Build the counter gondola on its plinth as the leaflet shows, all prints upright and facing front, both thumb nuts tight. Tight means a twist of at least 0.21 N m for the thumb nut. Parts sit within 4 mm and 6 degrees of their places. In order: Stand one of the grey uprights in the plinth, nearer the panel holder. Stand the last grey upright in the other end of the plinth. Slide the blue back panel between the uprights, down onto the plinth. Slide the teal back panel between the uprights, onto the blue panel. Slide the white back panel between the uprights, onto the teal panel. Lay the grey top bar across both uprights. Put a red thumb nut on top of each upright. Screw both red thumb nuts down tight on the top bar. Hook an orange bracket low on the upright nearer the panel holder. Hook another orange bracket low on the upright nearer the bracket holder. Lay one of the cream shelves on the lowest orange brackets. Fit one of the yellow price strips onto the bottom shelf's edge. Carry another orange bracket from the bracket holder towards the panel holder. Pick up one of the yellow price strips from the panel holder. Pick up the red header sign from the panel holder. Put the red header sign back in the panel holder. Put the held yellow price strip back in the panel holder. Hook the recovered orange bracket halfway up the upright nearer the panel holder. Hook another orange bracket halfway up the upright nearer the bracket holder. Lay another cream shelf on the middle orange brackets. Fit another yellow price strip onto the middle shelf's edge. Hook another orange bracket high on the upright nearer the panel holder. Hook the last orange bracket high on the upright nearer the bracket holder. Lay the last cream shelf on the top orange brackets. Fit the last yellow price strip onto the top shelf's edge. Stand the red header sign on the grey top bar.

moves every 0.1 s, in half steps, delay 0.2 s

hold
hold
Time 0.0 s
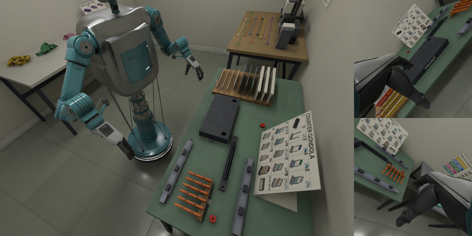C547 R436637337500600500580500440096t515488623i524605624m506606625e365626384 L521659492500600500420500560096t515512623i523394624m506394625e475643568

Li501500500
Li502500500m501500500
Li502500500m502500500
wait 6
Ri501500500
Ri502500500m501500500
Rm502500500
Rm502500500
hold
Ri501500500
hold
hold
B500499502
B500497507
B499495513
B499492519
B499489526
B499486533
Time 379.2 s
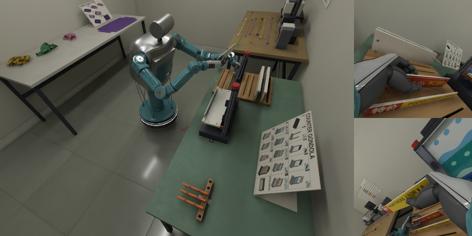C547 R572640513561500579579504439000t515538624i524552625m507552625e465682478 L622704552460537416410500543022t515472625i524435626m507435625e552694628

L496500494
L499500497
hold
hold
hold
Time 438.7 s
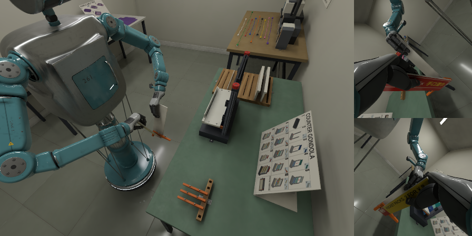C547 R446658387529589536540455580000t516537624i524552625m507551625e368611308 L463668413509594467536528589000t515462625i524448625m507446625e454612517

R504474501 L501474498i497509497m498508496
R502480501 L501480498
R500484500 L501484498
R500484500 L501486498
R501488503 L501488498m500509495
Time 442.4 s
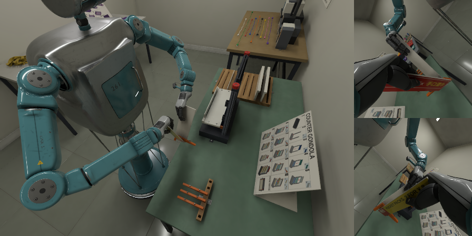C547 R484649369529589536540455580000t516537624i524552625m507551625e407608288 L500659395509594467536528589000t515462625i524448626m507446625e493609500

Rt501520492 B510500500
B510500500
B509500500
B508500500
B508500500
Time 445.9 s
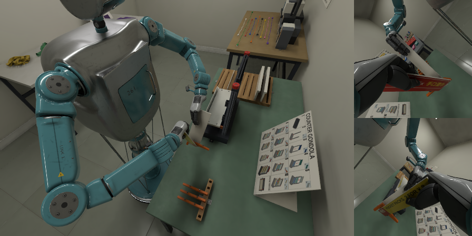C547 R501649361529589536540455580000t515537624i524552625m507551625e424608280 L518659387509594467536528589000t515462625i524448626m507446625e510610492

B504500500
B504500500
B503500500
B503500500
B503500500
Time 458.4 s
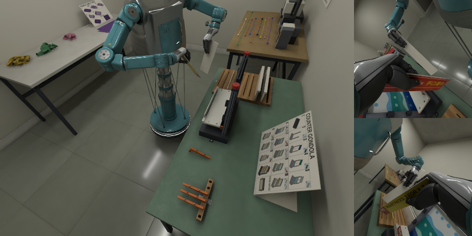C547 R510625488546578542558437552000t516538624i525553625m507552625e405599452 L548629522508599485564507577000t515461624i524447626m507446625e581600612

B491524493
B492518495
B494513496
B497508498
hold
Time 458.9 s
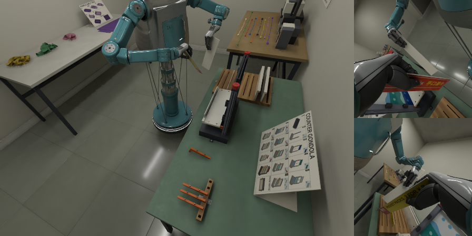C547 R513625499547578541559437551000t516538624i525553625m507552625e407599466 L552629533507599485566507575000t515461624i524447626m507446625e587600622

hold
hold
hold
hold
hold
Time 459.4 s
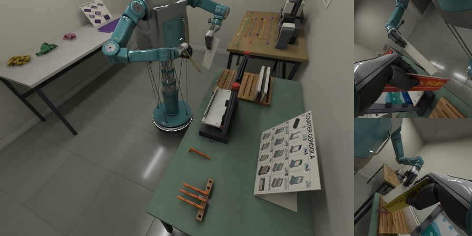C547 R513625499548578541559437551000t516538624i525553625m507552625e407599467 L552629533507599485566506575000t515461624i524447626m507446625e587600623

hold
hold
Lt502480492
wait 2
R500506500 L500504500e498510499
R500516500e501512496 L500516500e495530496
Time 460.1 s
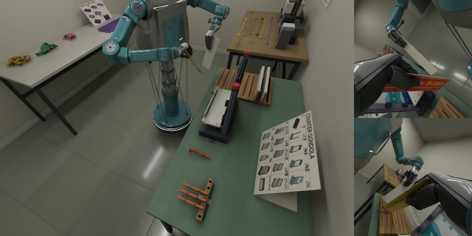C547 R513625499548578541559437551000t516538624i525553625m507552625e408599467 L552629533507599485566506575000t515461624i524447626m507446625e587600623

R500530500e500524494 L500532500e495550496
R501542498e500534494 L500544500e495562496
R501554498e502542494 L500554500e493566497
R500552500e501542496 L501552498e495562496
R500546500e500538494 L501544498e498556495
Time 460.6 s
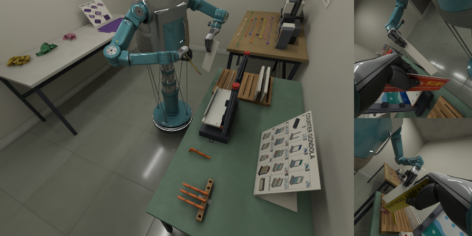C547 R514633499547578541559437551000t516538624i525553625m507552625e408606466 L552637533507599485566507575000t515461624i524447626m507446625e586613622

R500544500t502518493m499491495e500538494 L500544500e500554496
R500542500e500538494 L499544502502500501500e500554496
R500540500502500501500e500538494 L500540500e500554494
R500540500e500538494 L500540500e500554496
R500540500e500536494 L500540500e500554496
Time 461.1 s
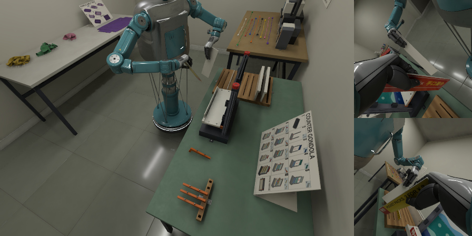C547 R514646499547578541559437551000t516537624i525552625m507552625e408617464 L552650533507599486566506575000t515461624i524447626m507446625e586628621

R500538500e500534494 L500540500e500554496
R500538500e500534494 L500538500e498554495
R499532502e498532493 L500532500e498552493
R499520502498500499500e499522491 L500518500498500499500e502544490
Le501526492
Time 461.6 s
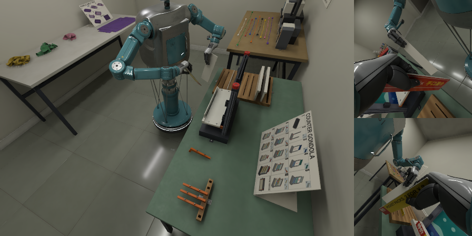C547 R514656499547578541560437550000t516537624i525552625m507552625e408626463 L552660533507599486566506575000t515461624i524447626m507446625e585642619

hold
hold
hold
R500500500 L500502500
L499500497
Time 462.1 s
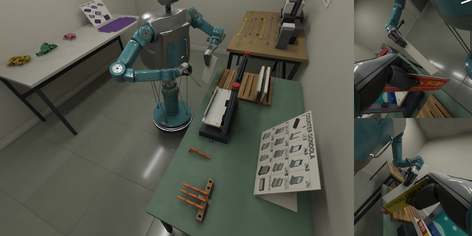C547 R513658499548578540559438551000t516537624i525552625m507552625e408627462 L552661533507599485566507575000t515461624i524447626m507446625e585645618

L500494489496498500500
L500488477489496502500
L503480458480492503500
L504472444471490504500
L503464435466488506500
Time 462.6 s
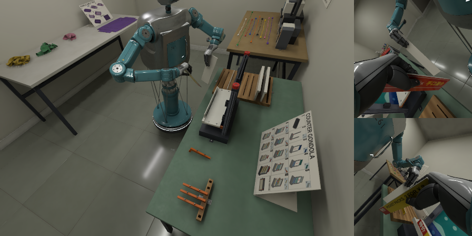C547 R513657499548578540559438551000t516537624i525552625m507552625e408627462 L553660529507598479564512576000t515461624i524447626m507446625e585647616

L505462431464486505500
L505460431464486505500
L505456436464488505500
L508452441464488505500
L508450445462488505500
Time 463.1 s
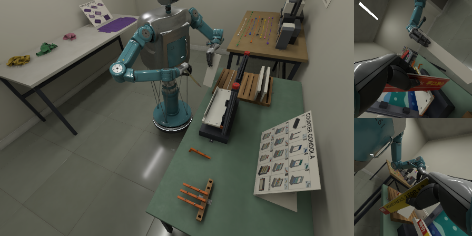C547 R513657499548578540559438551000t516537624i525552625m507552625e408627462 L554648509507585448553541574000t515461624i524447626m507446625e580653610

L507450449462490505500e462532475
L508448452462490505500e452536469
L510446457462490505500
L511442461463490503500
L511442466463490503500e449528466
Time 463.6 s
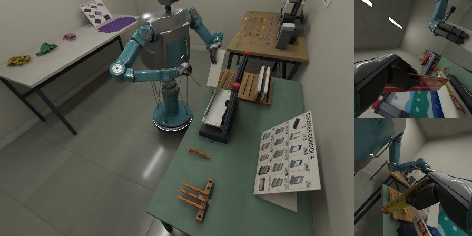C547 R513657499548578540559438551000t516537624i525552625m507552625e408627462 L557635495509566425545564562000t515461624i524447626m507446625e570661602

L510442469463490503500e447528465
L509442476463490503500e461518472
R500500500 L510440480461490502500e476510480
L510442485461490500500
L509442488461490500500
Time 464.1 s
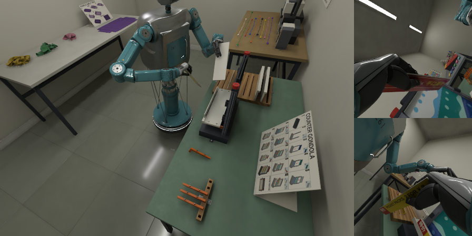C547 R513658499548578541559438551000t516537624i525552625m507552625e408627462 L560618487515537408539583540000t515461624i524447626m507446625e560666594

L508442495461492500500
L511444500461492500500
L511444504461492500500
L510444508463492501500
L510446512464490499500
